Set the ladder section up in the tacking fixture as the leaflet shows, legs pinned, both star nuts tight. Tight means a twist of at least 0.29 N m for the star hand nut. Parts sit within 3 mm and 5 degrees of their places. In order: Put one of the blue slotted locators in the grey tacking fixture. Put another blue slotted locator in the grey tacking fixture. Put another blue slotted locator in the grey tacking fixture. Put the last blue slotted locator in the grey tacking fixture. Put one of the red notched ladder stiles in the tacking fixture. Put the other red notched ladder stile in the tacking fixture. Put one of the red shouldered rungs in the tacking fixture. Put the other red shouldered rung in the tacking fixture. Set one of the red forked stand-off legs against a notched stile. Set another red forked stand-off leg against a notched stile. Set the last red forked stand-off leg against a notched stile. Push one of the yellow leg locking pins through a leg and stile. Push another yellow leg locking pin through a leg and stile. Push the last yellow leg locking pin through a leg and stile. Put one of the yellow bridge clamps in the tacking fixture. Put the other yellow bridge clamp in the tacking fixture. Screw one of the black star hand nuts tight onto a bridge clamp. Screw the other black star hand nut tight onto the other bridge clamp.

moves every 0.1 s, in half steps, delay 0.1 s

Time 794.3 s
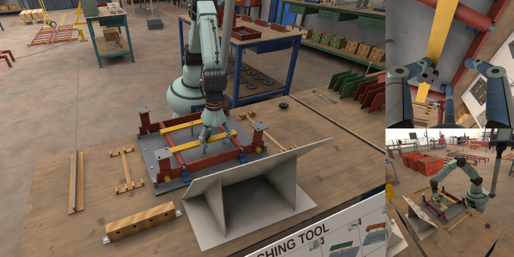C535 R516640426501600501522501402073t500451647i536521646m463521646e510532500

R481502468500492500500t500510499
R468502473498490501500t500508499
R465502486498490501500
R467502499500490500500t500499500
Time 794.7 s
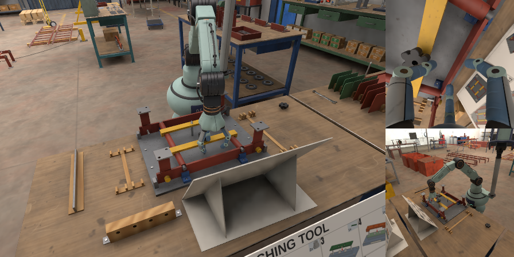C535 R513640419501600501527500404064t500464646i536521646m463521646e509536496

R469502508500490500500t500496500
R472502518500490500500t500494501
R476502527500492500500t500491501
R486502535500492500500t500490502
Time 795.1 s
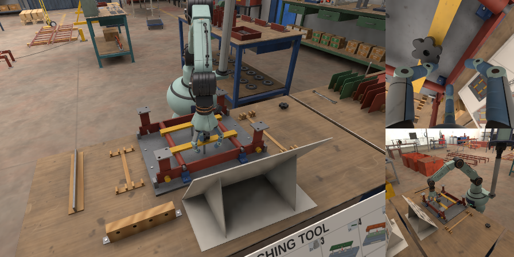C535 R507640421501600501534500406063t500466645i536521646m463521646e507535497

R499502542500492500500t500488502
R511502543502494499500t500486502
R525502541502494499500t500487502
R532500529500494500500t500493501
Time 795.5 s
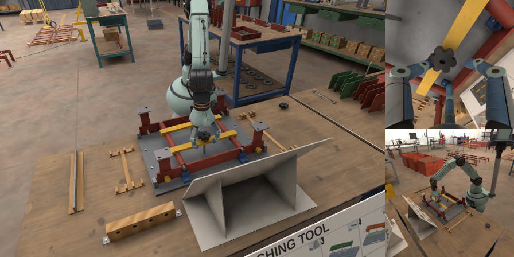C535 R506640428501600501540500408070t500455647i536521646m463521646e506531501

R534500518500494500500t500497500
R531500506500494500500t500502500
R525500500500494500500t500505500
R516500498t500507500
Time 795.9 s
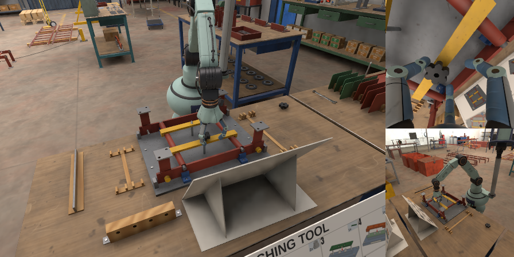C535 R514640432501600500545500411073t500450647i536521646m463521646e510529504

R507500496t500507499
Rt500506499
Rt500506499
hold
Rt500506499
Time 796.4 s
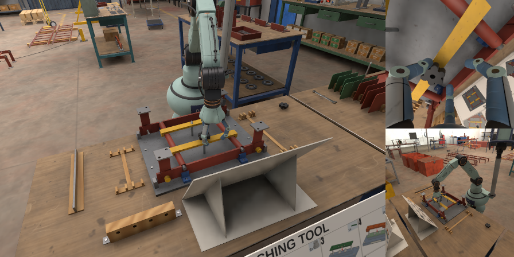C535 R515640431501600501545500411070t500455647i536521646m463521646e510529503

R501500498t500507499
R501500498500498500500
R501498498t500507499
R507498494500498500500t500507499
R513498488500496500500t500508499
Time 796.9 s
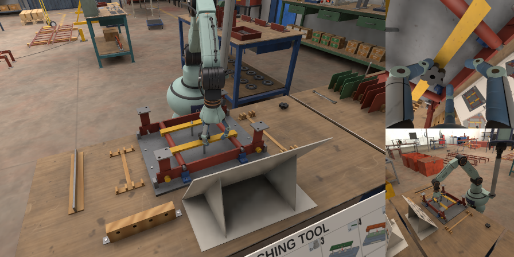C535 R515640431501600501546500411069t500456647i536521646m463521646e510529503

R518498481500494500500
R516500473499492498500t500508499
R508500467498492499500t500508499
R499500465498490501500
